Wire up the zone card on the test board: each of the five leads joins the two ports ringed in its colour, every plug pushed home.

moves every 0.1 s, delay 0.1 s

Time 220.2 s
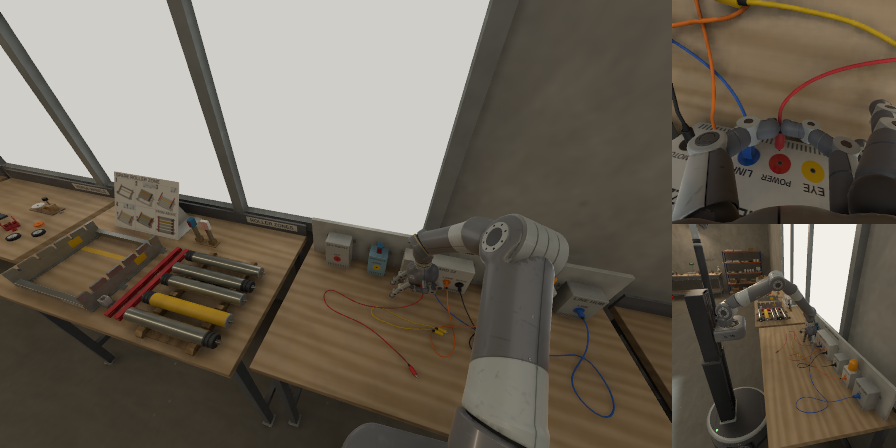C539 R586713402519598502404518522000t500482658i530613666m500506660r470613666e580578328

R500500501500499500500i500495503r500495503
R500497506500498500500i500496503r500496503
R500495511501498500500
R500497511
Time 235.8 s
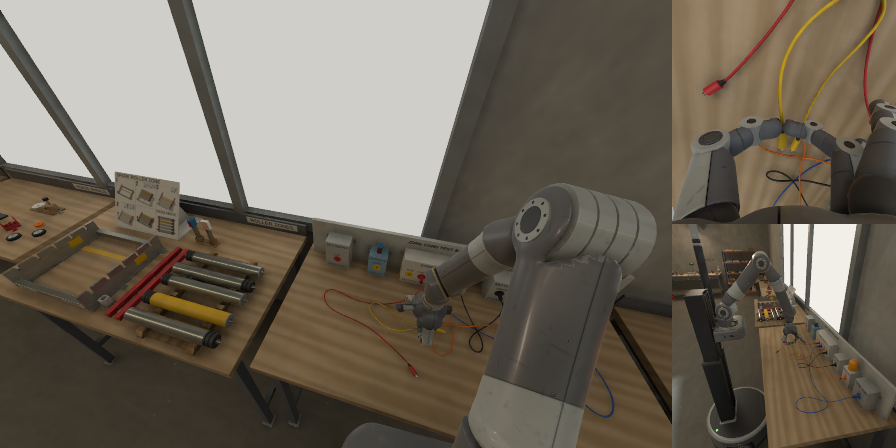C539 R572705360501600505503495600000t500486658i530613666m500509660r470613667e572550308

R497497529494463497500
R498501532495463496500
R498503535496463496500
R499505537496464495500
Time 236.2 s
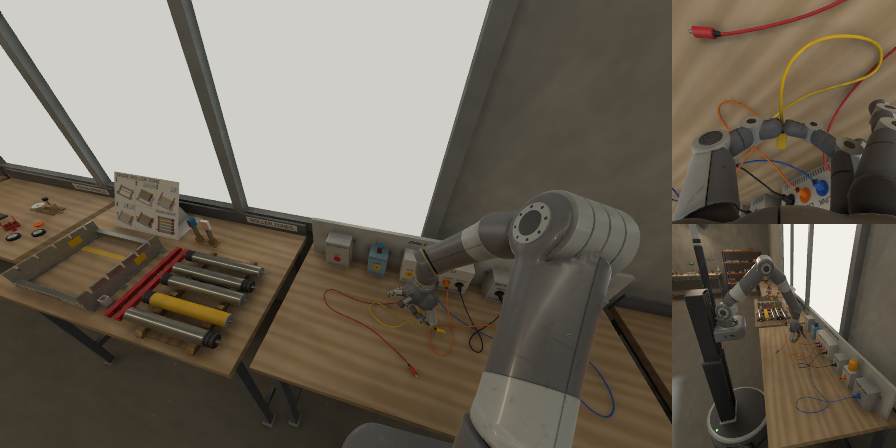C539 R571704373505600498448504585000t500486658i530613666m500509660r470612667e576556312

R500507539497464494500
R501509541499463494500
R502511542500465494500
R504512538500473495500
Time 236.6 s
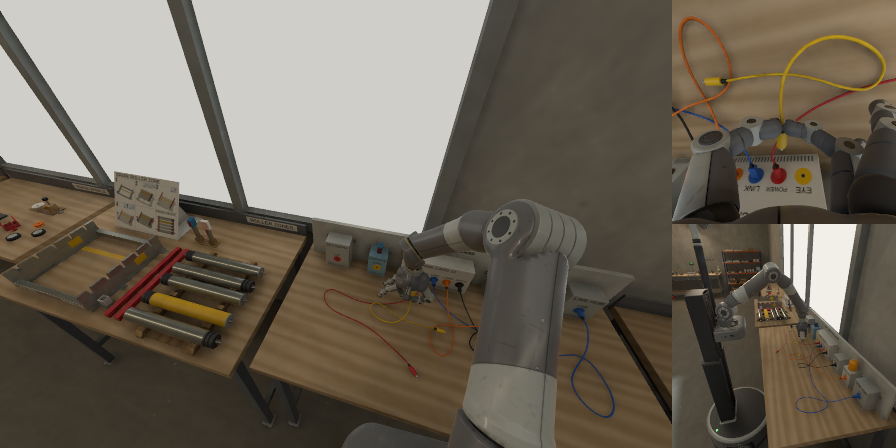C539 R571707390514599500411513544000t500486658i530613666m500509660r470612667e575566322

R505512533501482496500
R505510526501491498500
R504508518501497499500
R503504509
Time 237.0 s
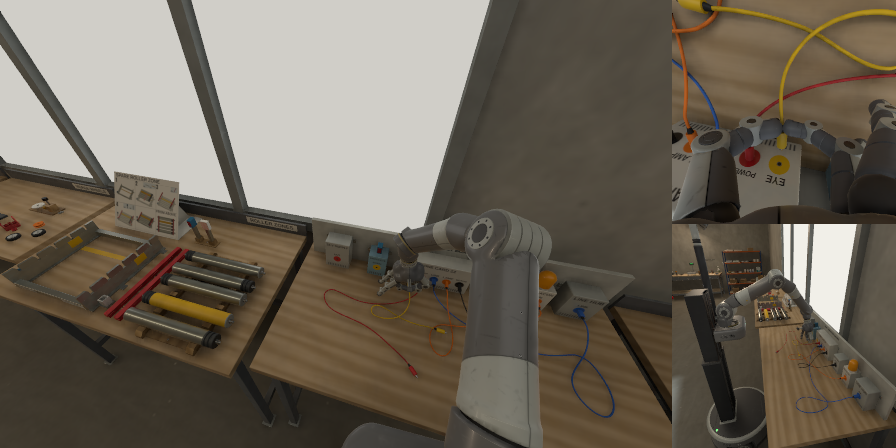C539 R573712404518598503404517522000t500486658i530613666m500509660r470612667e574576330

R501501502
hold
R500500500501500500500
hold
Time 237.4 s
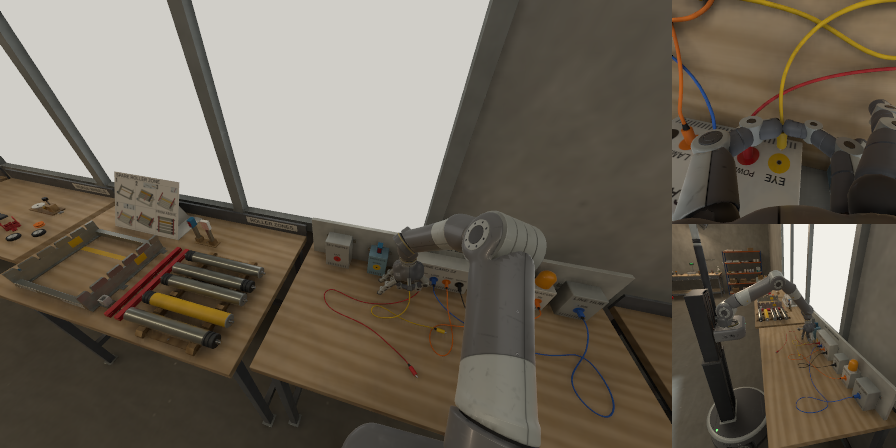C539 R574713405519598504404518522000t500486658i530613666m500509660r470612667e574578331

hold
R502495505
R503492510499500501500
R503495510
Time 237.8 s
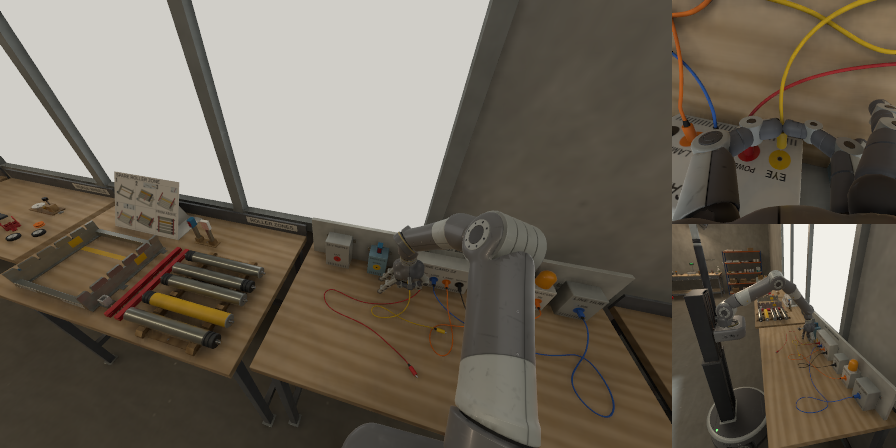C539 R574712407519598504404517522000t500486658i530613666m500509660r470612667e574578331

R503499508
R502500506
R501500505
R500499504
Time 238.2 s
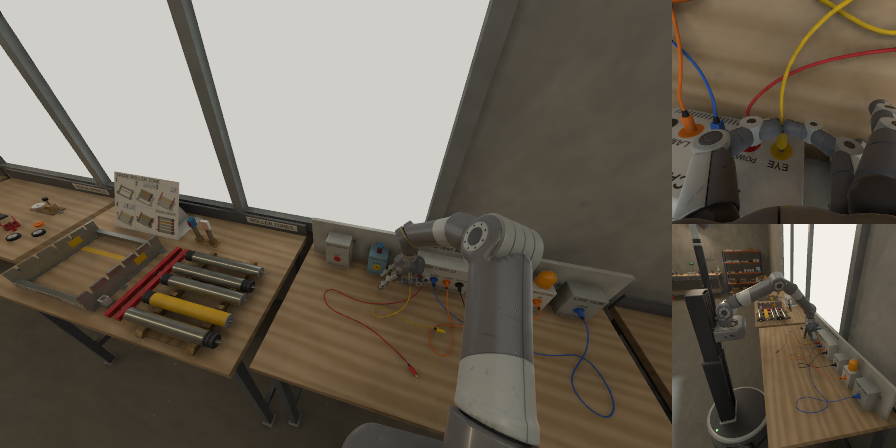C539 R575711410518598503404517522000t500486658i530613666m500509660r470612667e574581332

R498498503
Rt500504498i500499501m500494497r500505496
Ri500498502m500493496r500504497
R500499502t500505497i500496502m500492496
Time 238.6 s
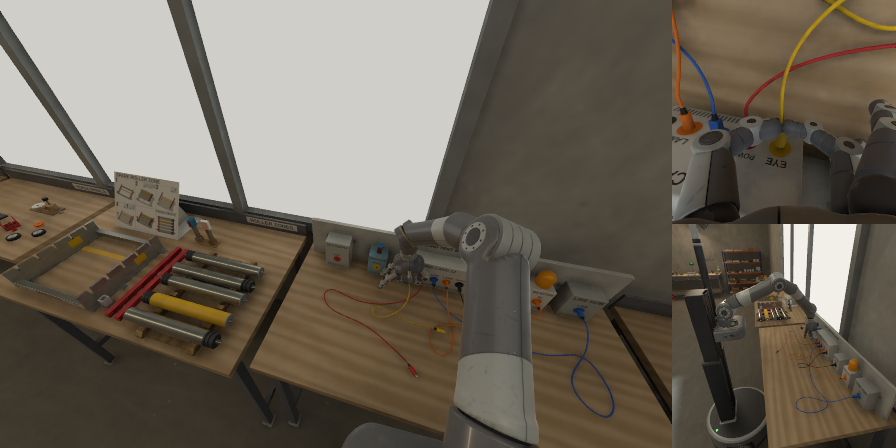C539 R575711411518598503404517522000t500486658i530613666m500509660r470613667e574581333

Rt500506497i500496503m500491495r500503498
Ri500496503r500501499
R500499502t500507496i500496503m500490494
R500499504m500489494r500499501
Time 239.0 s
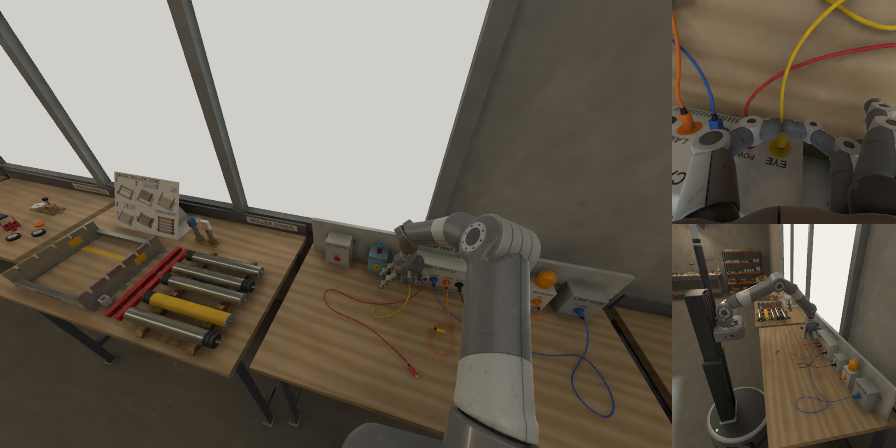C539 R575711411518598503404517522000t500486658i530609669m500508660r470614666e574581333

R501499506t500508495m500488493r500496503
R501498507i500497501r500495503
R502497509t500509495i500497502m500487492r500497502
R502497510i500495502m500486492r500497502
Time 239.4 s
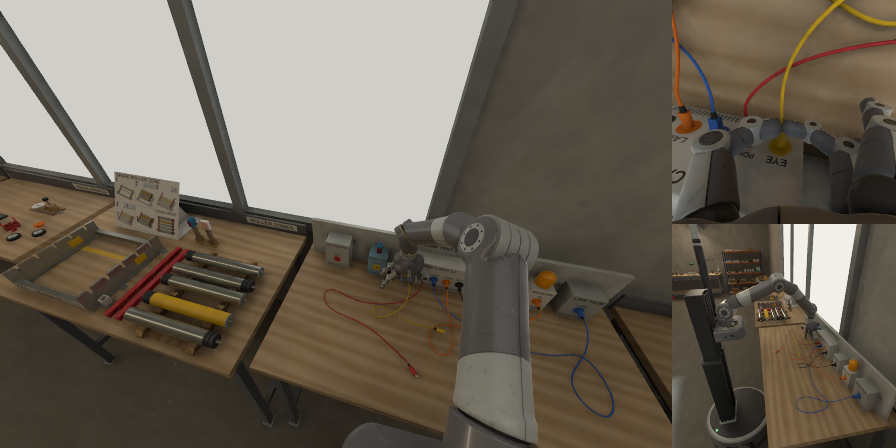C539 R575710413518598503404517522000t500486658i530604672m500508660r470610669e574582333

R501498508t500510494i500494503m500485491r500494503
hold
R502498507i500495502r500495503
Ri500496502r500494503
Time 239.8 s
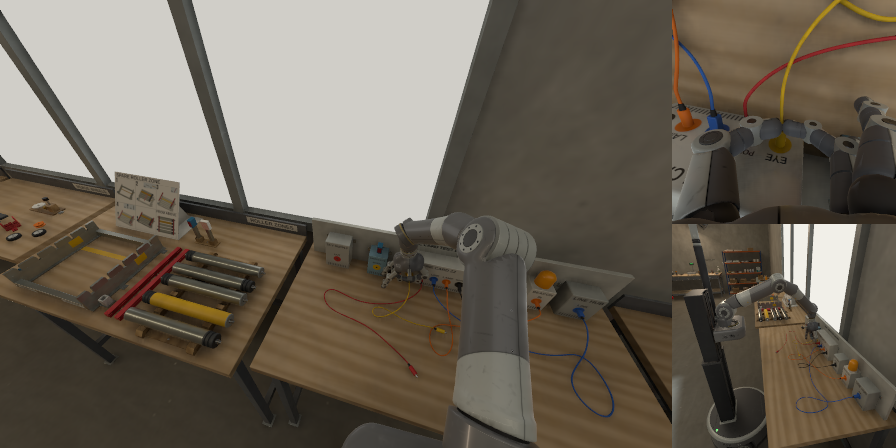C539 R575710413518598502404517522000t500486658i530599674m500508661r470604672e574583334

Rr500494503
R501498504
R500498501t500510494
R501499500t500506496i500507496m500491494r500506497
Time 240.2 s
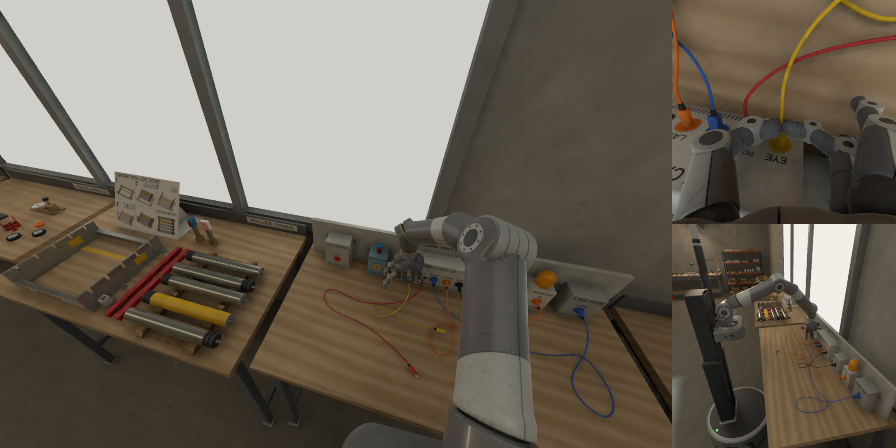C539 R575710413518598503404517522000t500486659i530595676m500508661r470598675e573583334

R502498498t500499498i500519490m500502497r500516490
R500497492t500494499i500524485m500510499r500523485
R498496485t500492500i500520486m500511500r500521485
R497491480i500512490e504483489
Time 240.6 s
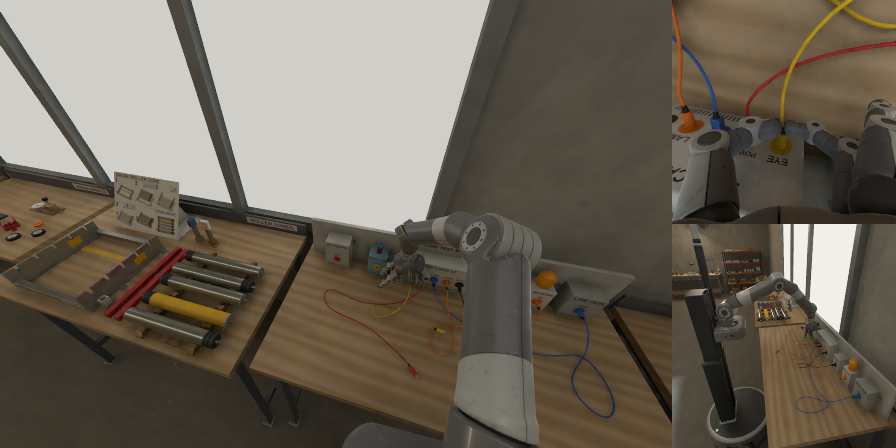C539 R575710410518598503404517522006t500483657i530615665m500513659r470617664e574581332

R498488478t500497501i500510492m500504501e505480486
R498485479500501500500t500499500i500505496m500501500
R498483479500504501500i500502498
R502483474500516503500
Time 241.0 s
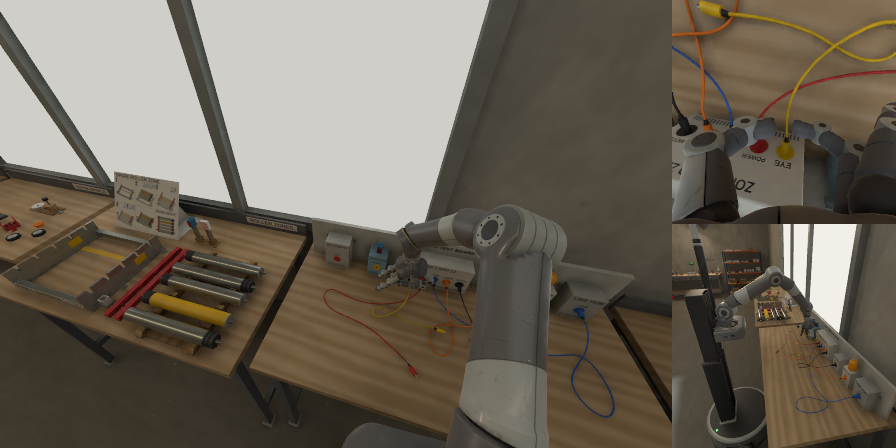C539 R574704401518598504404517523017t500479658i530624658m500519660r470625657e575572327

R507486468500528504500
R512490466500535505500
R514493468501537506500
R515496470502537505500
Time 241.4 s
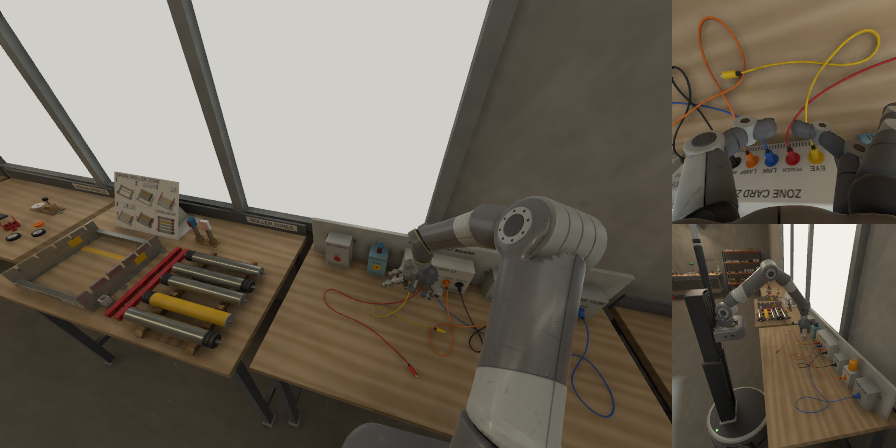C539 R577698387512599499422510562017t500479658i530625657m500519660r470625657e577562319

R516498470502537505500
R516500471503537505500
R517501472504537504500
R518501473504537503500
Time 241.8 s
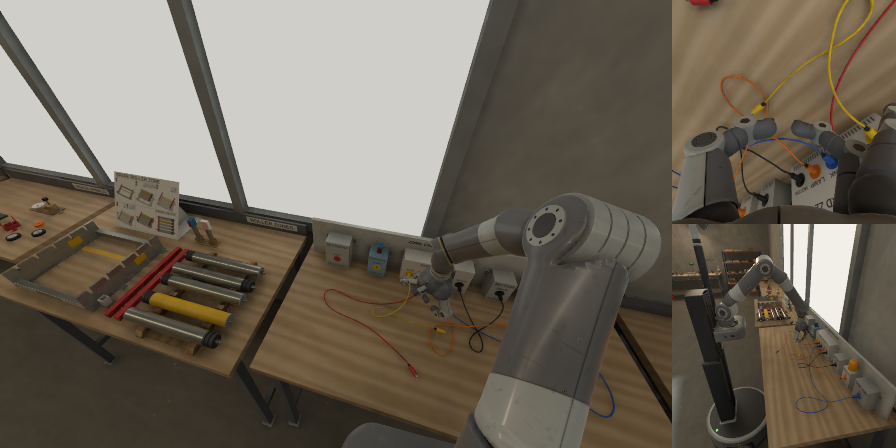C539 R584698374504600499468502595017t500479658i530625657m500519660r470625657e580556310

R517502476504537502500e504490485
R517505480505536502500e502492489
R517507485505534501500e498495495
R514510496503525500500
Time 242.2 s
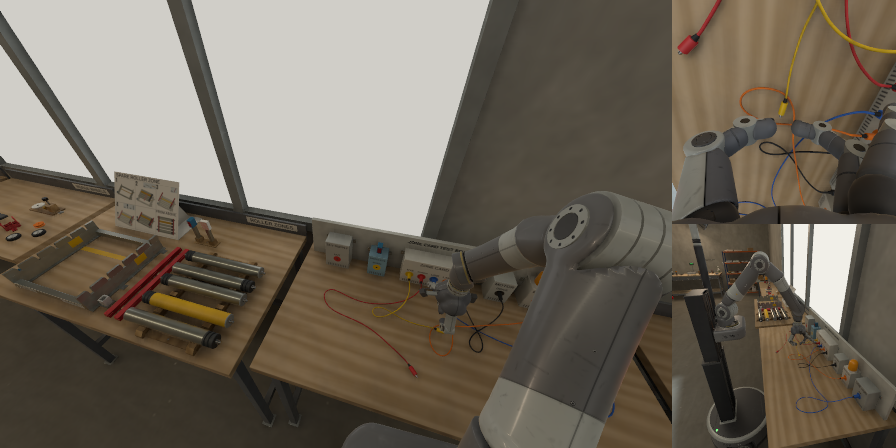C539 R592700365502600505525494597017t500479658i530625657m500519660r470625657e581551304

R511511506502515500500
R506508507501507500500
R502503502
hold
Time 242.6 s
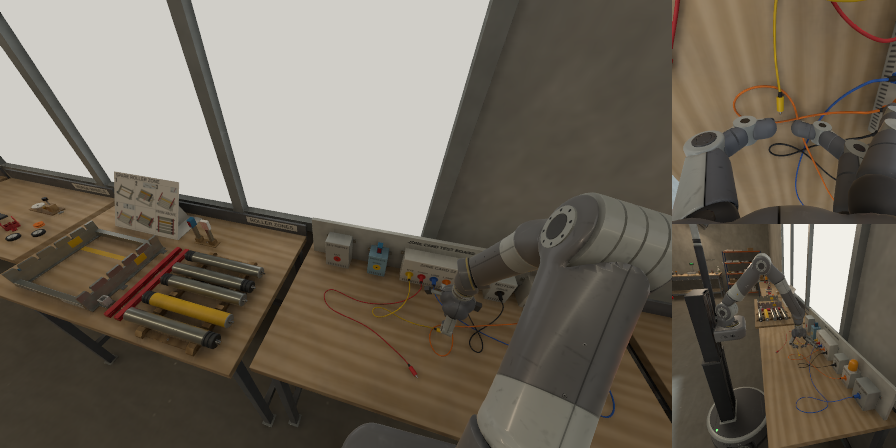C539 R596703365503600507544492589017t500479658i530625657m500519660r470625657e581553306

hold
R487508500499498500500
R474516500498498500500
R470520500498498500500
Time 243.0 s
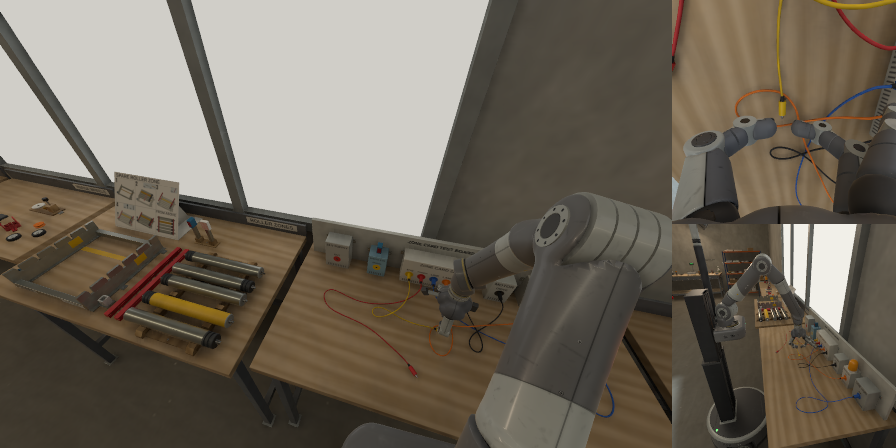C539 R592706366503600506543493590017t500479658i530625657m500519660r470625657e580553307

R474521500498498501500
R481522499498498501500
R486523500498498501500
R492521500
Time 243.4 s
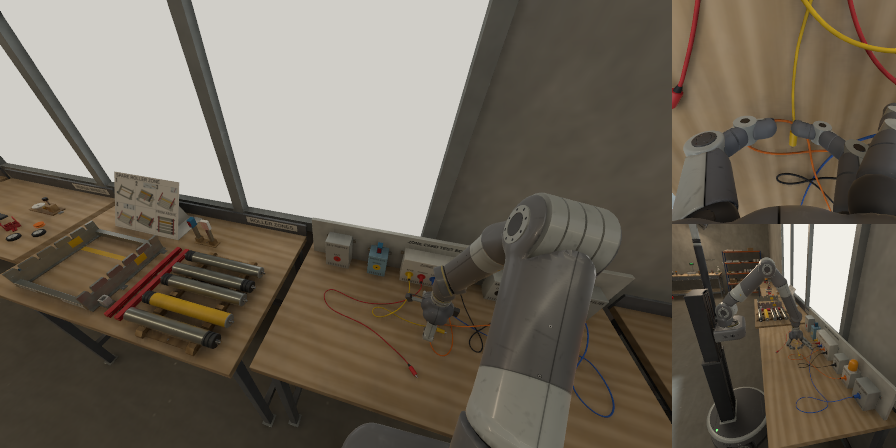C539 R582715366502600503540497591017t500479658i530625657m500519660r470625657e576558315

R498517500500499500500
R501512500
R500508500
hold
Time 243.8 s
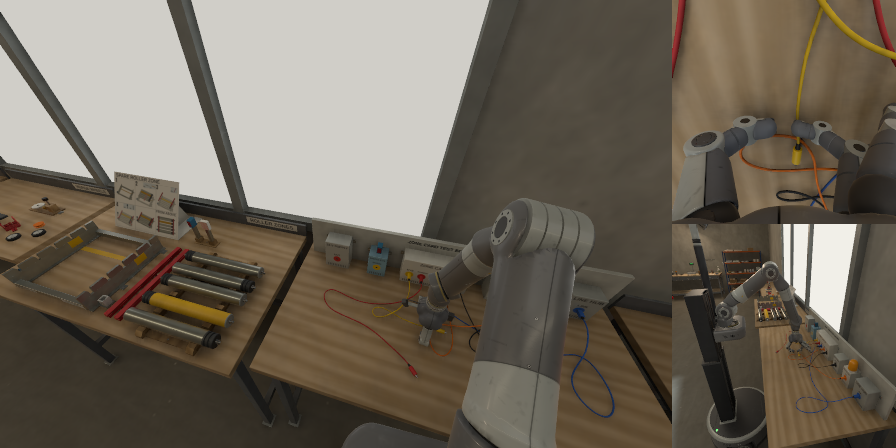C539 R580722366501600502539497592017t500479658i530625657m500519660r470625657e576564321

R498501500
R492501502
R486501505
R482500506m500500501
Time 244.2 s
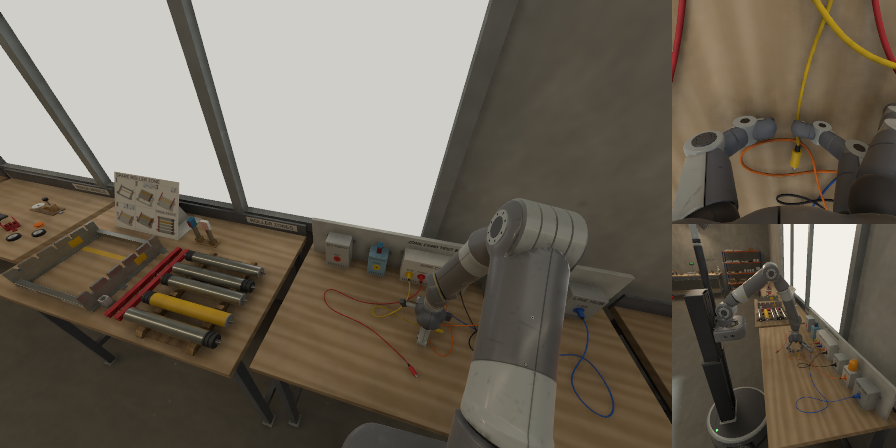C539 R578723366501600503539497592017t500479658i530625657m500519660r470625657e575565322

R481500506
R482500506
R484499505
R490493503
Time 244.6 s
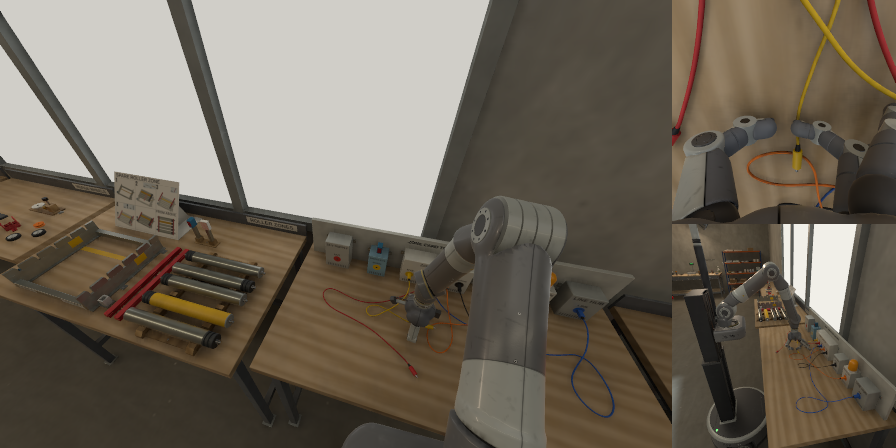C539 R570723369501600503539497592017t500479658i530625657m500519660r470625657e569565324

R497485501
R502479498
R506475495
R514471492502499499500
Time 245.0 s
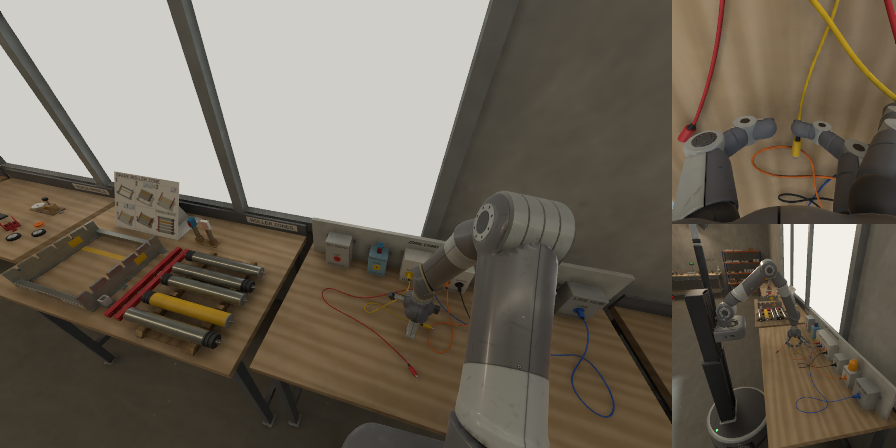C539 R569716369502600503539497592017t500479658i530624657m500519660r470625657e567561321

R522468490503498499500
R529471492502498499500
R530479497502498499500
R522494508i500501499
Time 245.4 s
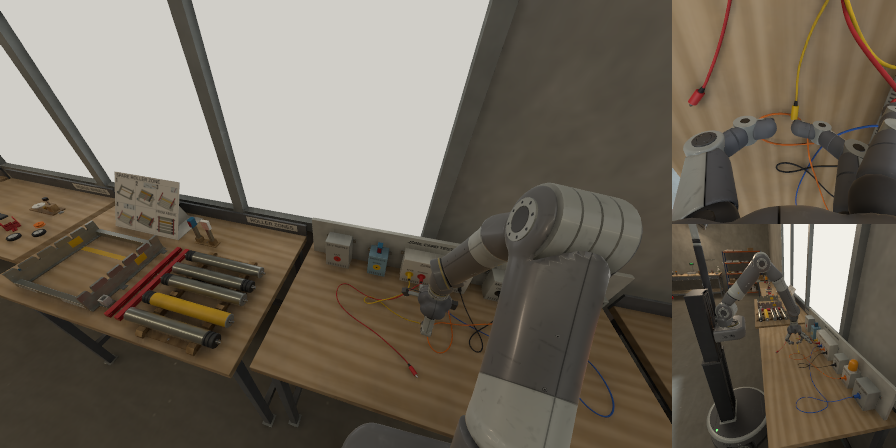C539 R580703366503600506537493593017t500479658i530624658m500519660r470625657e571551310

R513504515e513509505
R506506511e508508506
hold
R500500499501500500500
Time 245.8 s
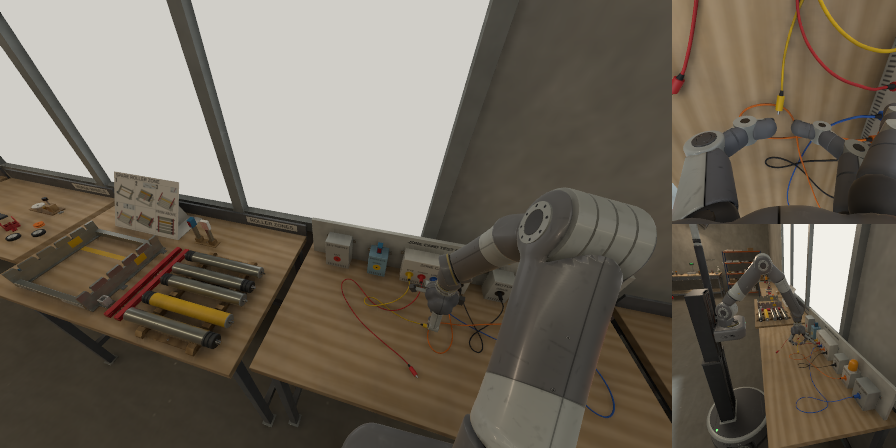C539 R585703369503600507536493593017t500479658i530625657m500519660r470625657e575553309

hold
hold
R494512504500503500500
R488525506500506500500
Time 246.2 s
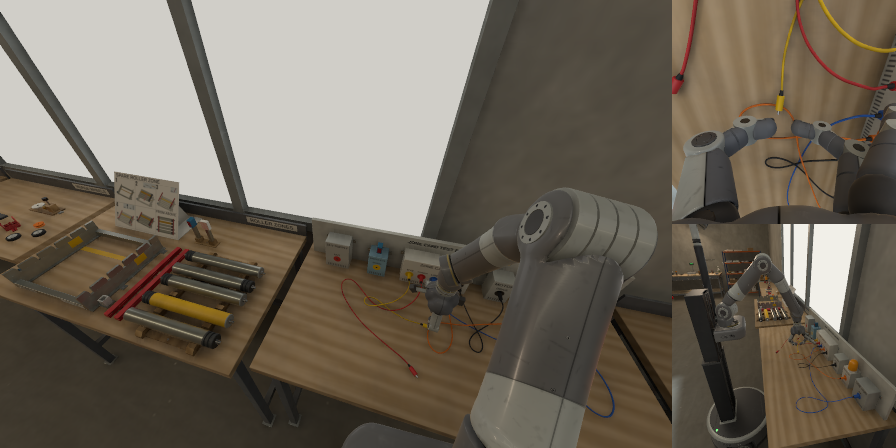C539 R585704370503600508537492593017t500479658i530625657m500519660r470625657e576553309

R488533507500507500500
R492534505500507500500
R496527501
R499519500i500498502
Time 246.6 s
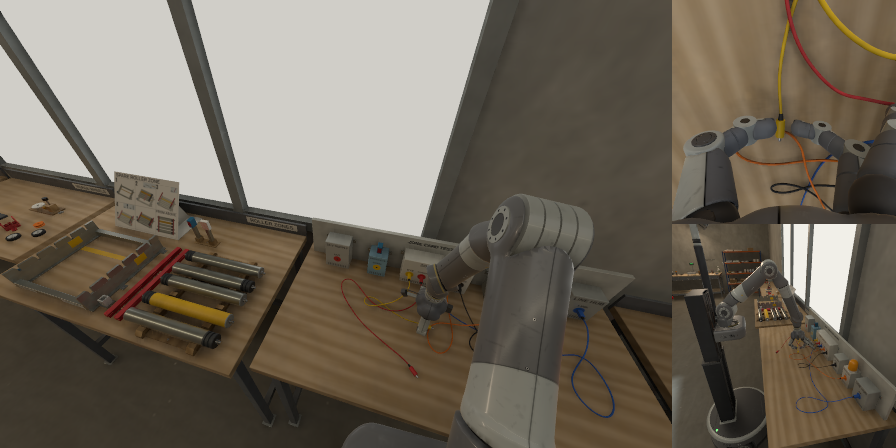C539 R580718372503600507546492589017t500479658i530628654m500519660r470625657e573561319

R500514499i500495505
R500511499i500492508r500499501
R500507500i500491509
R500503500i500493506
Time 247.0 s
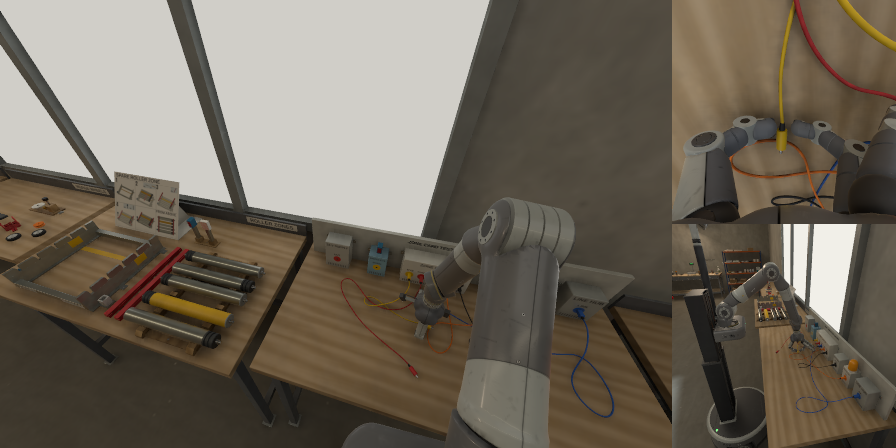C539 R580723372504600508546491588017t500479658i530626656m500519660r470626656e572565323

Rr500498501
Ri500498501
Rt500500501i500501499
Rt500503501i500503497m500495500
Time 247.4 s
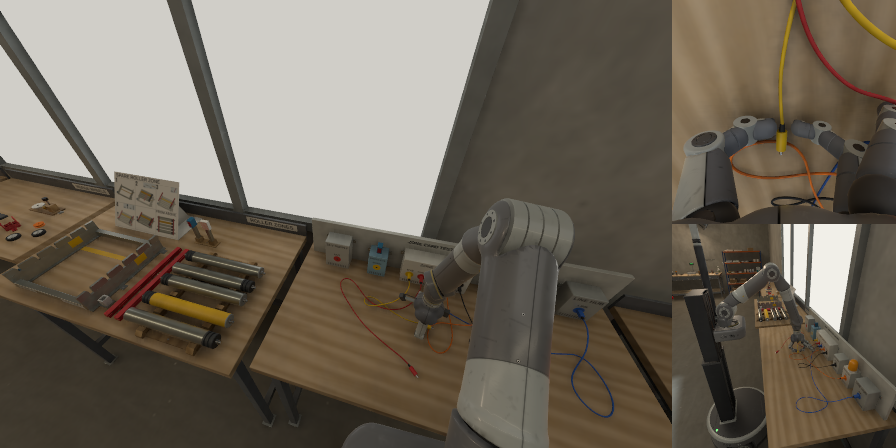C539 R580723372504600507546492588017t500479657i530620661m500519660r470624657e572566323

Rt500504501i500504497r500501500
Rt500504501m500494500
Rt500504500m500494499
Ri500501499m500494499
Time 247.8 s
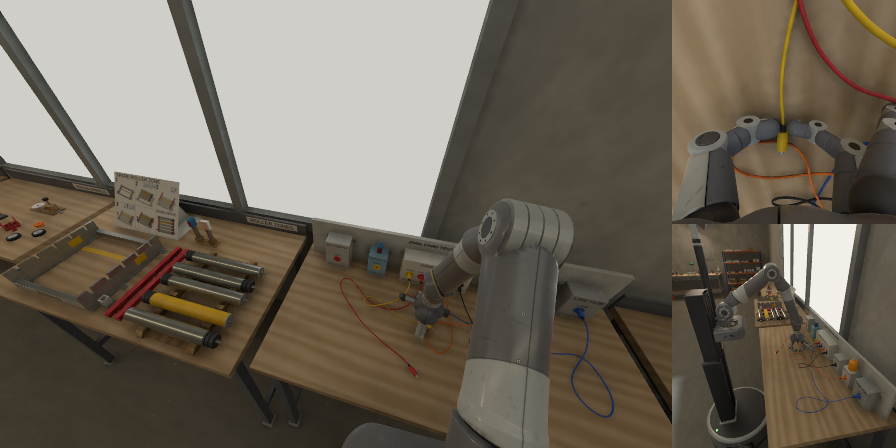C539 R580723372504600507546492589007t500483657i530624658m500514661r470626656e572566324

Rt500503501m500495500r500499501
Rt500499500m500498499
Rt500504498i500497502m500493496r500496503
Rt500507496i500493506m500487492r500493506
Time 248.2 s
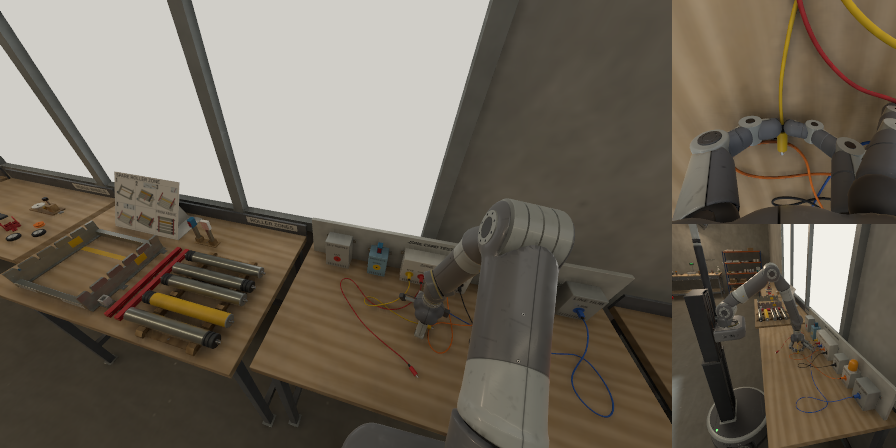C539 R580723372504600507546492589002t500484658i530624658m500510660r470625656e572566324

Rt500509496i500492506m500486492r500492507
Rt500506497i500492506m500491495r500492506
R500497499t500503499i500492506m500495498r500492506
R500493499i500492505m500496498
